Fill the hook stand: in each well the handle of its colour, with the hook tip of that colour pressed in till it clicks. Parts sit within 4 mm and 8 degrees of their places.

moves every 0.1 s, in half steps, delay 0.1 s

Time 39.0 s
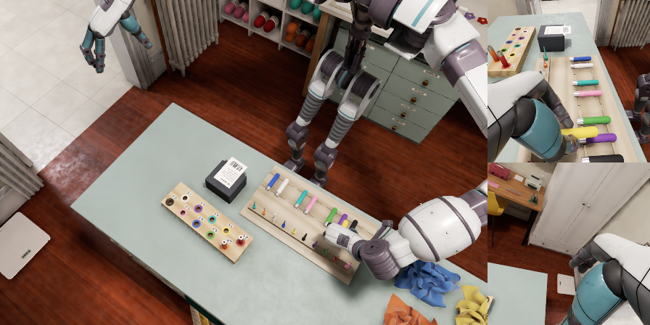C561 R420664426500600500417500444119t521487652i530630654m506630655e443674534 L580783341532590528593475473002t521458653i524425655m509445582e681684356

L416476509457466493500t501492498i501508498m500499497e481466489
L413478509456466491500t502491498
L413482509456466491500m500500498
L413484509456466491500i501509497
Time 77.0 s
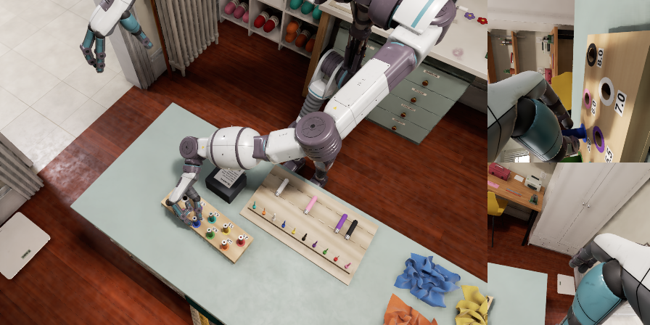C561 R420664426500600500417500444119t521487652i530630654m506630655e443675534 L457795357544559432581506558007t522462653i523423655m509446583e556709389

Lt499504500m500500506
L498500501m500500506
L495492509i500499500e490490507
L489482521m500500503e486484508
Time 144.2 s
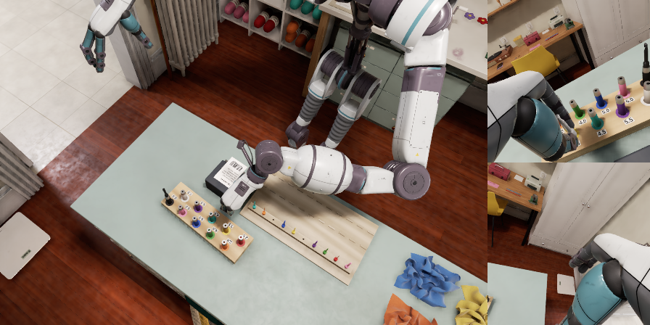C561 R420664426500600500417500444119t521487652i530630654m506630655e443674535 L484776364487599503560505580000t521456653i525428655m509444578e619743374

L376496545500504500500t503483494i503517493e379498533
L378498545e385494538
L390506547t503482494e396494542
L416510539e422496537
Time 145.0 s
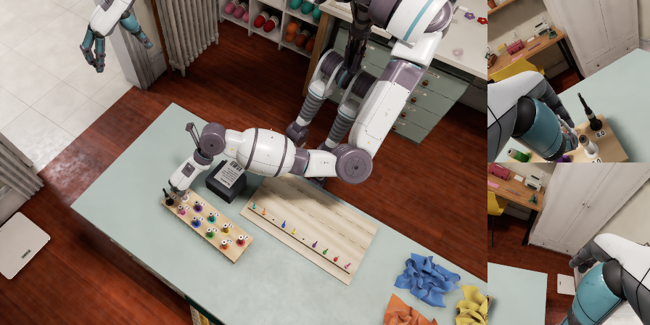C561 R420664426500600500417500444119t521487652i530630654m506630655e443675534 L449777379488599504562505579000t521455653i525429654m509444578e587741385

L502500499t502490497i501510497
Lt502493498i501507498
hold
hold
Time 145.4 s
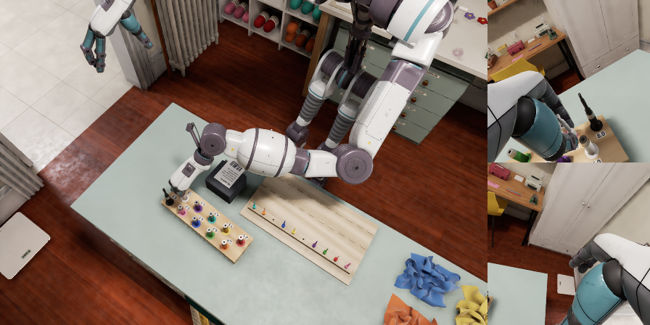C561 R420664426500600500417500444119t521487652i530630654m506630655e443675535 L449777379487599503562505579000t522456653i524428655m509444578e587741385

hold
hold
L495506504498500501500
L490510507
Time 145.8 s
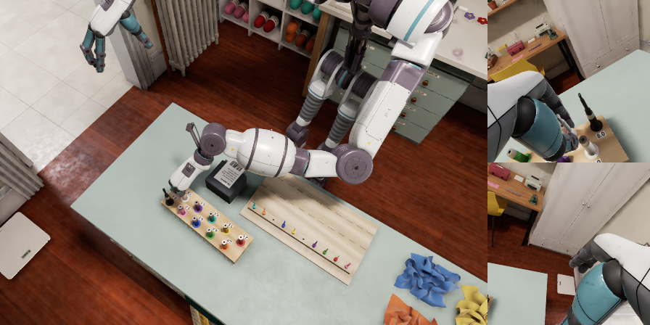C561 R420664426500600500417500444119t521487652i530630654m506630655e443674535 L448777379487599503562506579000t522456653i525428655m509444578e587741385

L492514509498500501500
L495514504
L498514501
L500510500
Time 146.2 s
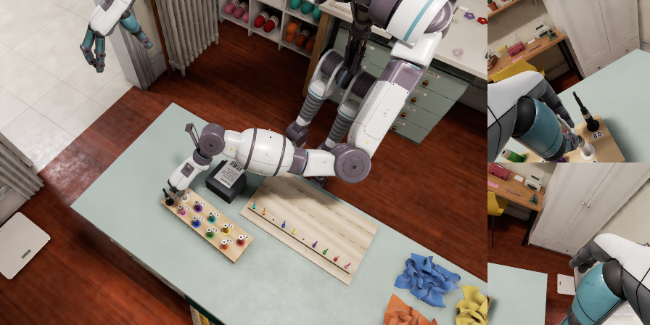C561 R420664426500600500417500444119t521487652i530630654m506630655e443674535 L447780380487599502562507579000t522456653i525428655m509444578e586742386

L501508502
L500508503
L498508501
L500506500
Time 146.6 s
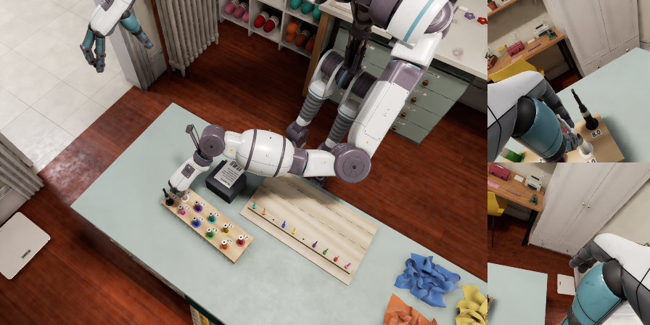C561 R420664426500600500417500444119t521487652i530630654m506630655e443674535 L447782380486599502562507579000t522456653i525428655m509444578e586743387

L502506499
hold
Lt501492498i501509497
Lt501490497i501511496
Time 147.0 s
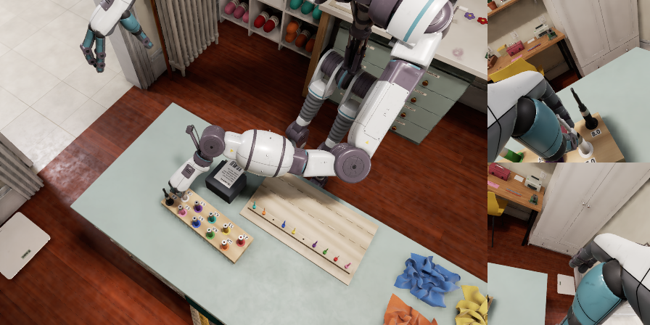C561 R420664426500600500417500444119t521487652i530630654m506630655e443674535 L447782380486599502562507579000t522456653i525428655m509444578e587743387

Lt502486496i502514495
L497508500t503482494i503518494
L499514498t503479493i504520493
L500516500t503478492i504521492
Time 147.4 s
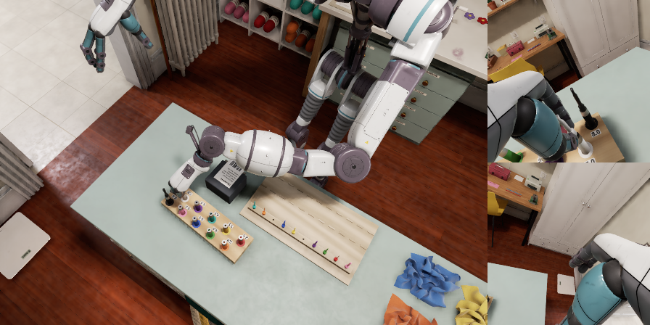C561 R420664426500600500417500444119t521487652i530630654m506630655e443674535 L447783380486599502562507579000t522455653i525429655m509444578e587743387

L500514500
L500514500i502522491
hold
L500512500
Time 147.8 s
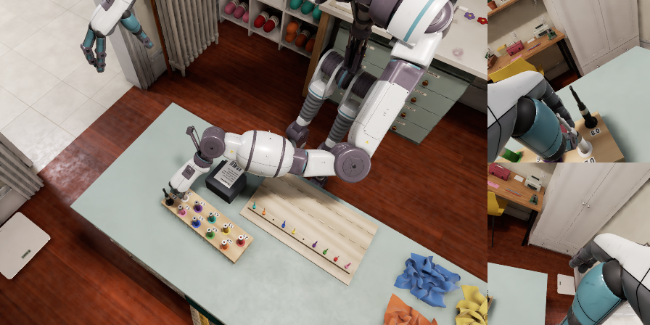C561 R420664426500600500417500444119t521487652i530630654m506630655e443675535 L447784380486599502562507579000t521455652i524429655m509444578e587744388

hold
L500510500
L500510500
hold
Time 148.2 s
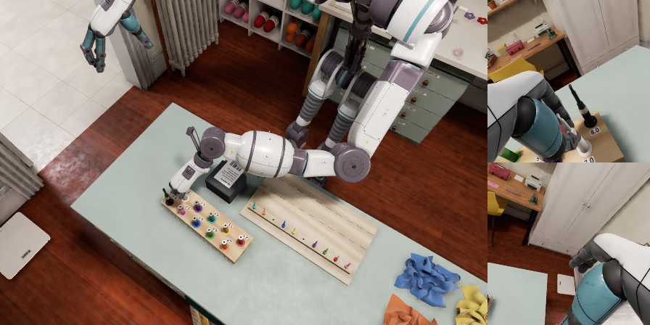C561 R420664426500600500417500444119t521487652i530630654m506630655e443675535 L447785380486599502562507579000t521455652i524429655m509444578e587744388

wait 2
L499502498t502489497i502511496
Lt500501500i500501500
Li500499500
L498502501
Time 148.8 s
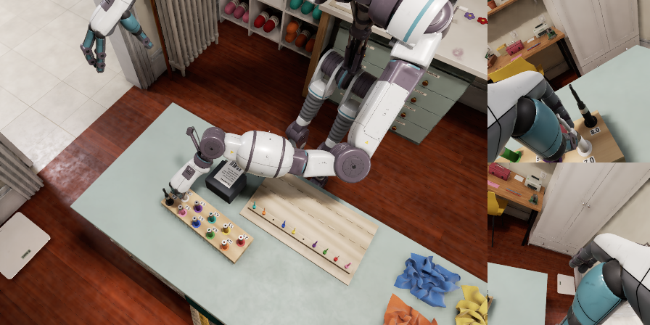C561 R420664426500600500417500444119t521487652i530630654m506630655e443675534 L447785380486599502562507579000t521456653i524428655m509444578e587744388

Lt500500499i500499500
Lt500501500
Lt500505500i499495500m500500501
Lt500507501i499493500m500500502
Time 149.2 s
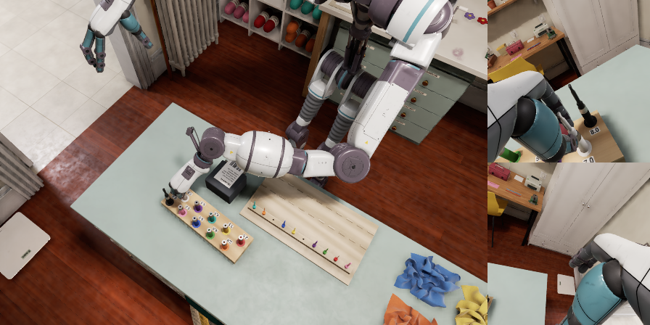C561 R420664426500600500417500444119t521487652i530630654m506630655e443674534 L447785380486599502562507579002t521458653i524426655m509444578e587744388

Lm500501509
Lm500501506
Lm500501509
L506496495m499500507
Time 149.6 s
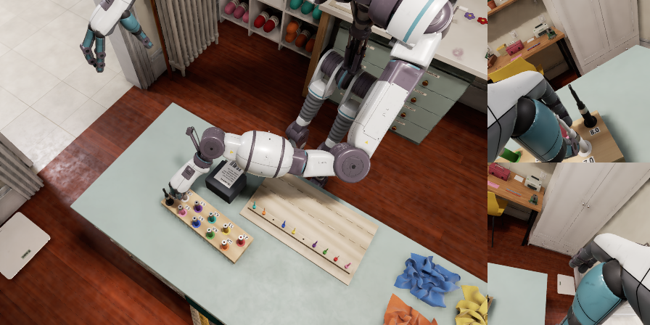C561 R420664426500600500417500444119t521487652i530630654m506630655e443674535 L447785380486599502562507579011t521464653i523419655m509446586e587744388

L514488489
L533476474
L555464460m500500501
L582460449e577490453
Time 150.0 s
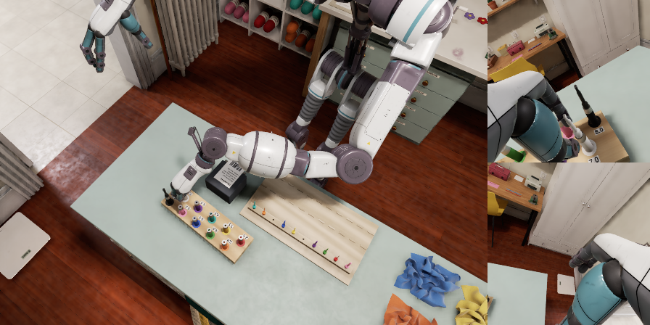C561 R420664426500600500417500444119t521487652i530630654m506630655e443674535 L453780375486599502561507579011t521464653i523419655m508446592e593744384

L603468446t501499500i500501500e598492450
L615482447t501498500i500502500e612496455
L619494451t501494499i501505499m500500499e615500462
L620496453t500499500i500502500m500500501e618496467
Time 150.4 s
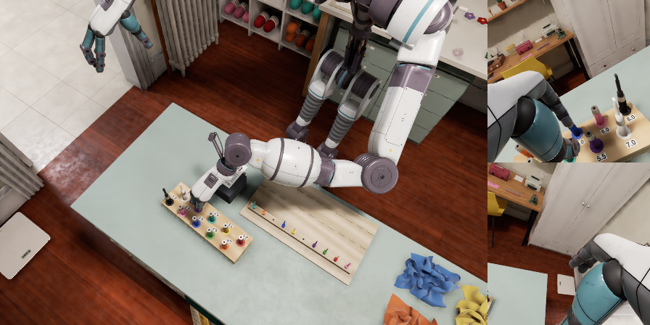C561 R420664426500600500417500444119t521487652i530630654m506630655e443675535 L473775366486599502561507579009t522463653i523421655m508446592e615743374

L622502455500498497500e621492473
L622504455m500500501e621486477
L622506455502498499500e622480482
L620506453502498499500e623474486
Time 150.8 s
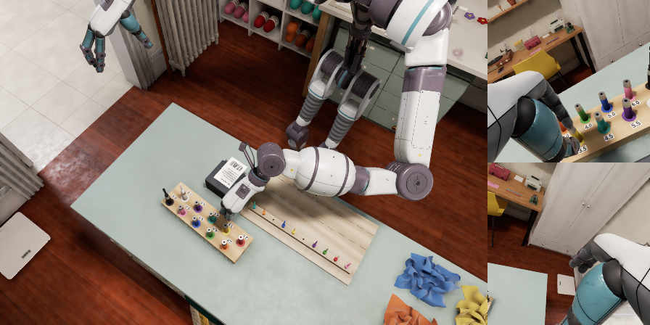C561 R420664426500600500417500444119t521487652i530630654m506630655e443675535 L501775355486599502560507579008t522462653i523422655m508446593e640740370

L620508453502498499500e621468490
L619508454502498499500e619462494
L619510454502498499500e619456497
L617506453502498499500e617448501
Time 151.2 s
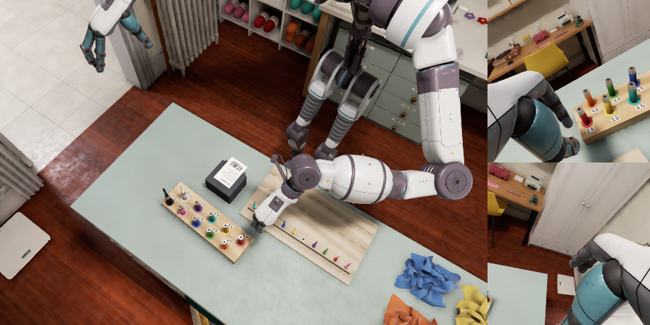C561 R420664426500600500417500444119t521487652i530630654m506630655e443675535 L523777346486599502559507580008t522462653i523422655m508446593e665733368

L617508453502498499500e615442505
L617508453502498499500e610434509
L617510453502498499500e605428512
L618508450e601420513
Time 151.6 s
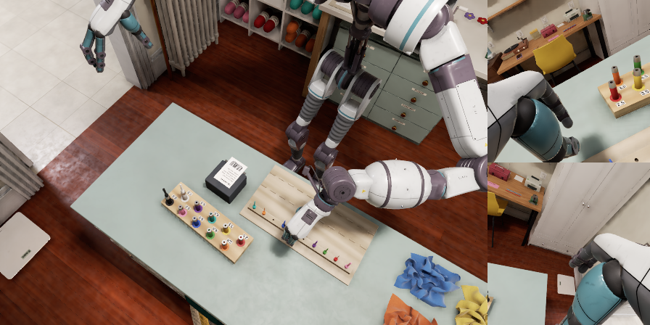C561 R420664426500600500417500444119t521487652i530630654m506630655e443674535 L550778335486599502558506581008t522462653i523422655m508446593e689719370

L616510451502498499500e592414515
L616512451e583410517
L615508450500498500500e575406518
L612516452e563408517
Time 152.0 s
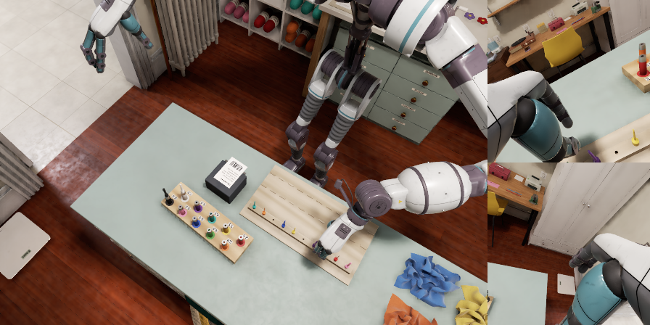C561 R420664426500600500417500444119t521487652i530630654m506630655e443674535 L575780325487599502557506582008t522462653i523422655m508446593e707701373

L604516455
L580514464
L550516477
L523514490
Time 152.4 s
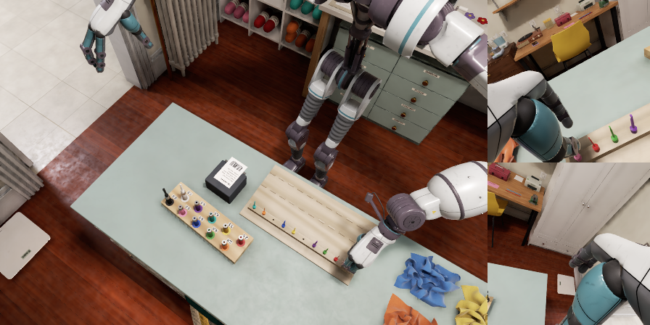C561 R420664426500600500417500444119t521487652i530630654m506630655e443675535 L592784317487599502557506582008t522462653i523422655m508446593e714687376

L508506497
hold
hold
hold
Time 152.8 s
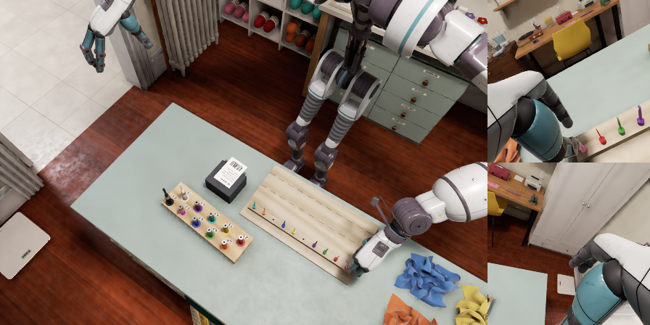C561 R420664426500600500417500444119t521487652i530630654m506630655e443675534 L593784317487599502557506582008t522462653i523422655m508446593e715687376

L502512499
L503524498
L503542498502498499500
L500550500
L498558501
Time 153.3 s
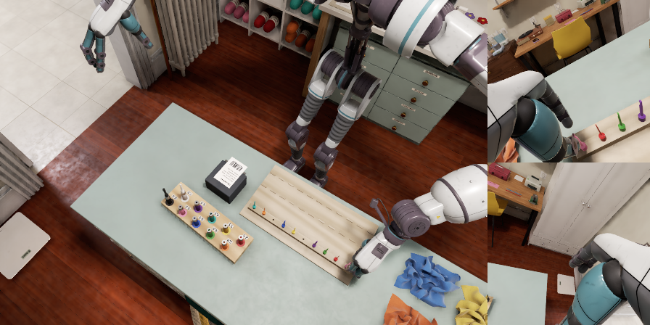C561 R420664426500600500417500444119t521487652i530630654m506630655e443675534 L594790316487599503556505583008t522462653i523422655m508446593e713692376

L502556499
L501546502
L500530500t500498500i500502500
L498516501t500494500i501505500
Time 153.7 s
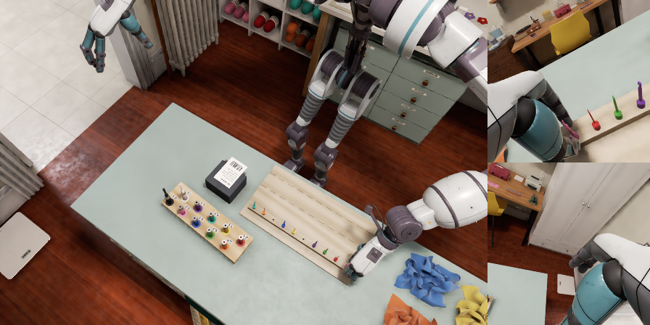C561 R420664426500600500417500444119t521487652i530630654m506630655e443675534 L594801317487599503556505583007t522462653i523422655m508446593e712698376

Li501505500
L502502499t500495500i501506500
Lt500495500i501505500
Lt500496498i500504498m500500499
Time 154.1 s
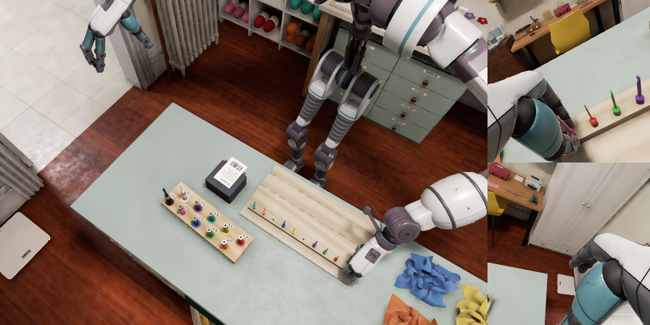C561 R420664426500600500417500444119t521487652i530630654m506630655e443675534 L594802317487599503556505583000t522457654i524427656m508446593e712699376

Lt501489496i502511496m500500497
L500498500t502482493i503517493m500501496
L500486500t502481494i503517494m500500496
L497470500i502518493m500500496
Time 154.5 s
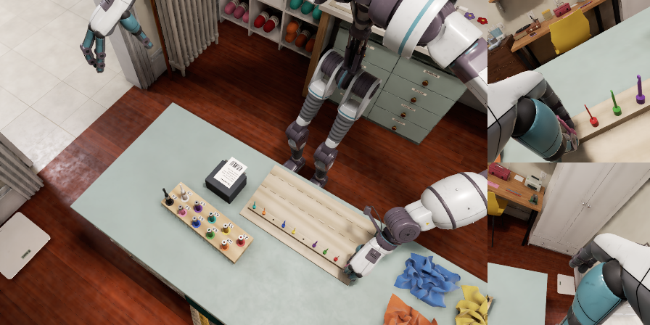C561 R420664425500600500417500444119t521487652i530630654m506630655e443675534 L594801317487599503556505583000t522455653i525428655m508446589e712698376

L488448501m500500496
L474432505m500500496
L447422510m500500496
L419422516
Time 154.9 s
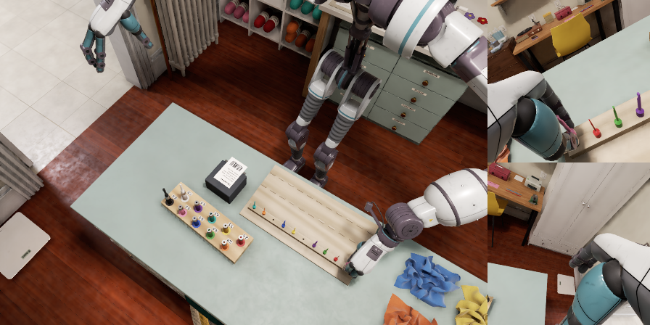C561 R420664426500600500417500444119t521487652i530630654m506630655e443674534 L588788317487599502556505583000t522455653i524428655m508446584e712695375

L396430522500502500500m500500496
L384442526
L378452528500502500500e421574472
L378462531t502483494m500499498e408572472
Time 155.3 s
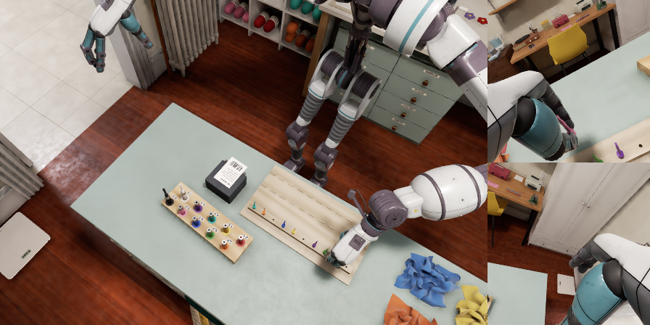C561 R420664426500600500417500444119t521487652i530630654m506630655e443675534 L568777322487599503557505582000t522455653i524428655m509446580e699708371

L376470532500502500500
L374476536500502500500
L374482539
L374486539498502501500
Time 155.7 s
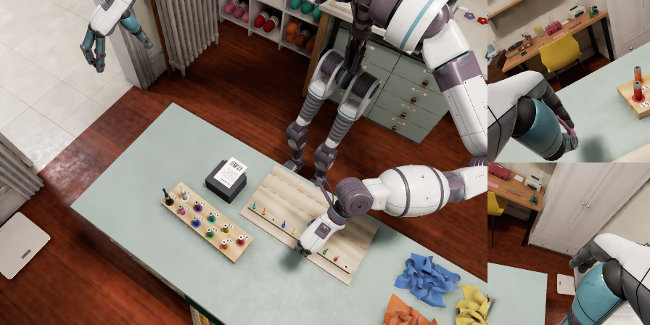C561 R420664426500600500417500444119t521487652i530630654m506630655e443674534 L539770330487599503558505581000t522455653i524428655m509445579e676723366

L374490539e379548490
L375494541498504501500e376538492
L373496542e375534498
L374502543500502500500
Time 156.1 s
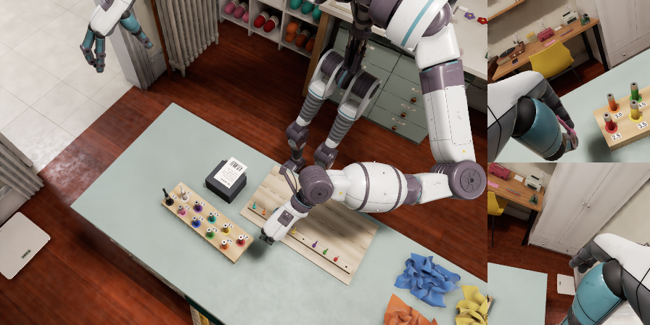C561 R420664426500600500417500444119t521487652i530630654m506630655e443674534 L516769337487599503560505580000t522455653i524428655m509445579e651732365

L374504543
L374506543498502501500
L376510545498502501500e379516520
L377512547498502501500e381508523
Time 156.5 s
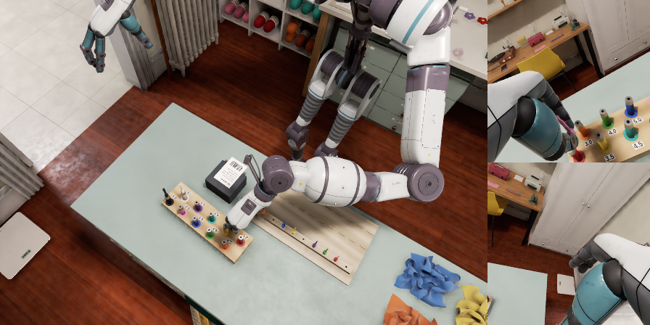C561 R420664426500600500417500444119t521487652i530630654m506630655e443674534 L486770348487599504561505579000t522455653i524428655m509445579e624737368

L377516547e382506530
L378520548498502501500e384506539
L383522547e389504542
L390524544e397500544
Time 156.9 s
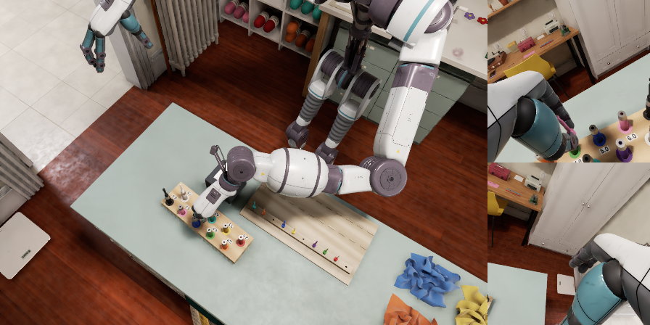C561 R420664426500600500417500444119t521487652i530630654m506630655e443674534 L464773357488599504562504578000t522455653i524428655m509445579e599737376

L415522537e422498537
L445520524
L476510511
hold
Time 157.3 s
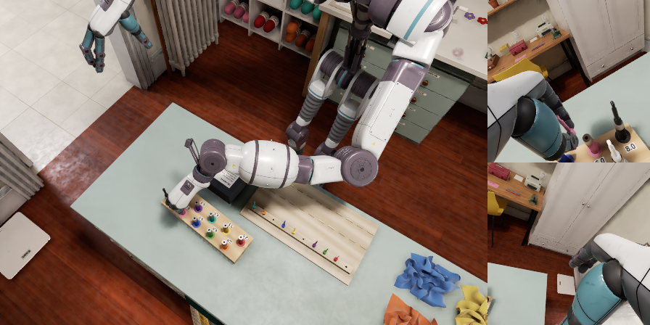C561 R420664426500600500417500444119t521487652i530630654m506630655e443674535 L448777364488599503562505578000t522455653i524428655m509445579e587737382

hold
hold
hold
hold
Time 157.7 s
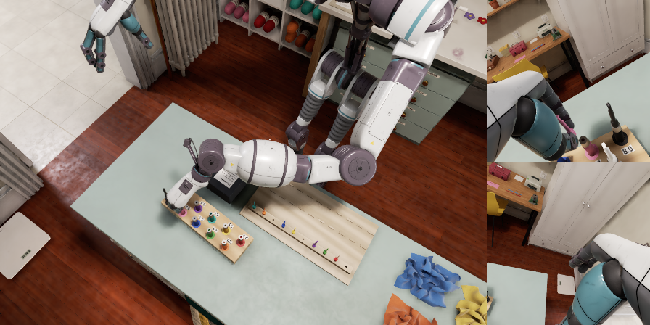C561 R420664425500600500417500444119t521487652i530630654m506630655e443674535 L448777364487599503562506578000t522455653i524428655m509445579e587737382

hold
hold
hold
L495506504
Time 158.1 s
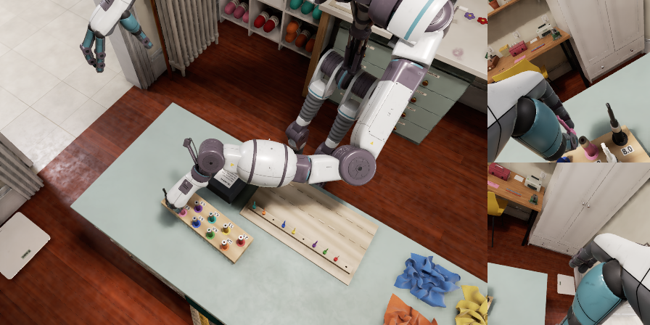C561 R420664426500600500417500444119t521487652i530630654m506630655e443674535 L448777364487599503562506578000t522455653i524428655m509445579e587737382

L490512507
L492514509
L496514505
L498512501
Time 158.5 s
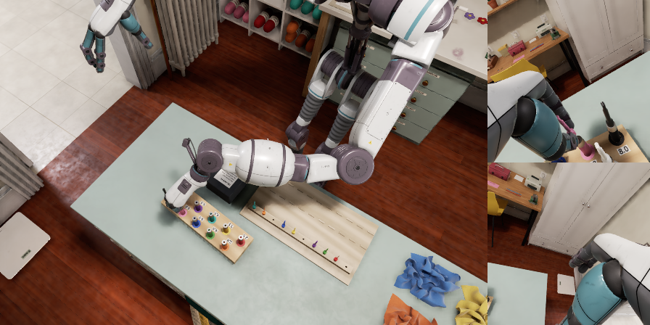C561 R420664426500600500417500444119t521487652i530630654m506630655e443674535 L446780365487599503562506578000t522455653i524428655m509445579e586738383

L500512500
L500508500
L500508500
L500506500
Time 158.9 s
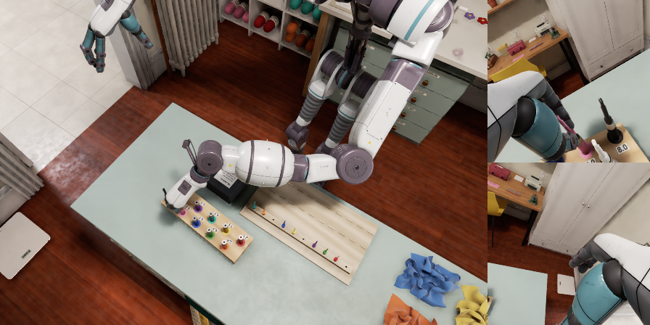C561 R420664426500600500417500444119t521487652i530630654m506630655e443674535 L446782365487599503562506578000t522455653i524428655m509445579e586739384

L500508500
hold
hold
hold
L500506500t503479493i504521492m500499500
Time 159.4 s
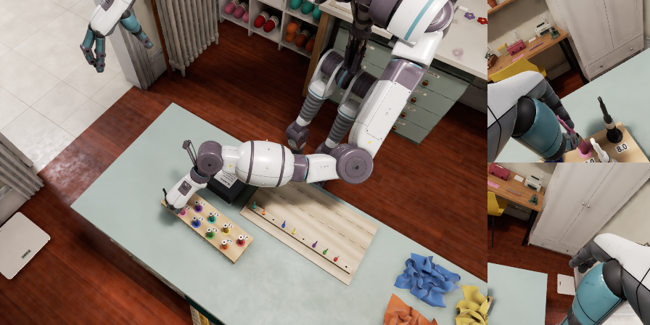C561 R420664426500600500417500444119t521487652i530630654m506630655e443674535 L446782365487599503562506578000t522455653i524428655m509445579e586739384

L500512500t503479492
L500516500t503478492i504522491
L502516499
L502514499
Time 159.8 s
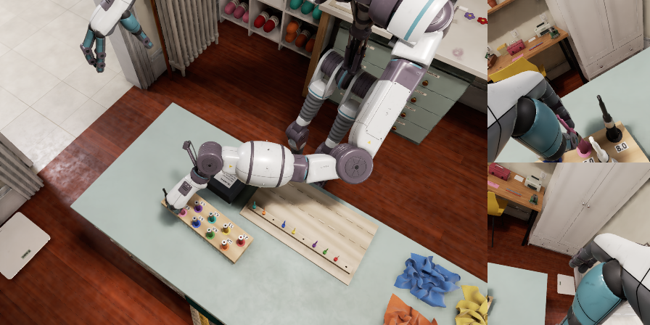C561 R420664426500600500417500444119t521487652i530630654m506630655e443674535 L446784365487599503562506578000t522455653i525428655m509444579e586739384

L502514499
L499514498
L499514498
hold
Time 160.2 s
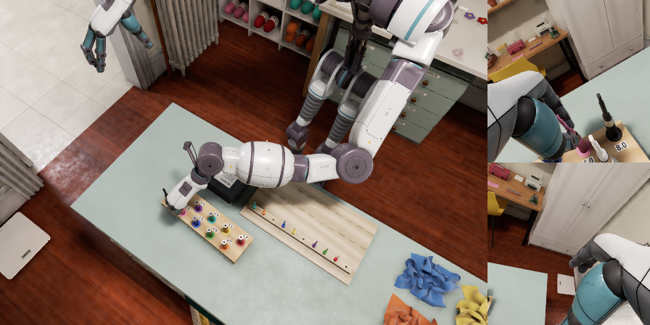C561 R420664426500600500417500444119t521487652i530630654m506630655e443675535 L446784365487599503562506578000t522455653i524428654m509444579e586740384

L502510499
L502510499
hold
hold
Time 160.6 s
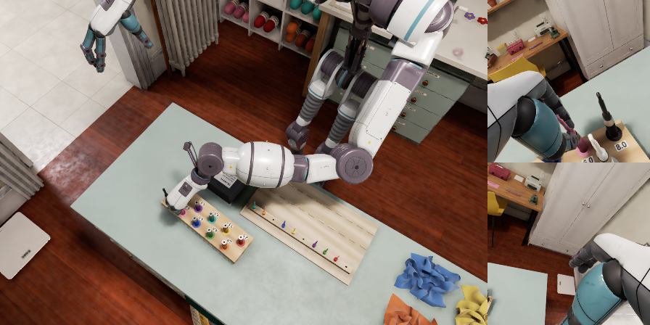C561 R420664426500600500417500444119t521487652i530630654m506630655e443674535 L446785365487599503562506578000t522455653i524428654m509444579e586740385

hold
L499502498t501489497i502511497
Lt500501500i500501500
Li500499500
hold
Lt500500499i500499500
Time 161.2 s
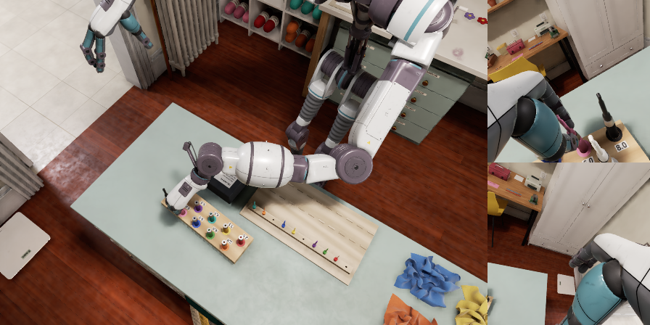C561 R420664426500600500417500444119t521487652i530630654m506630655e443674535 L446785365487599503562506578001t521457653i524427655m509444579e586740384

L500500500
Lt500505500i499495500m500500501
Lt500508500i498492499m500499504
Lt500507501i499494500m500502508
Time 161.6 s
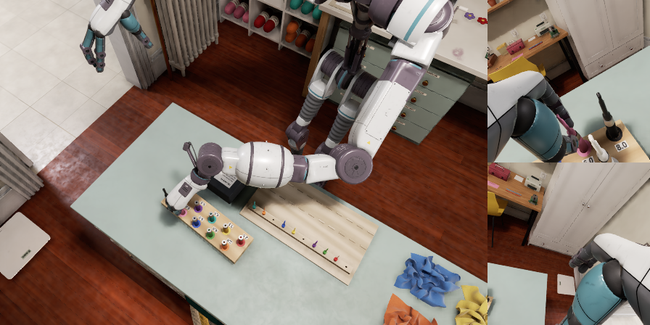C561 R420664426500600500417500444119t521487652i530630654m506630655e443674535 L446785365487599503562506578010t521463653i523421654m509444582e586740384

Lm500504507
L502500499m500501507
L510492493m500500506
L523482485t500499500m500498504
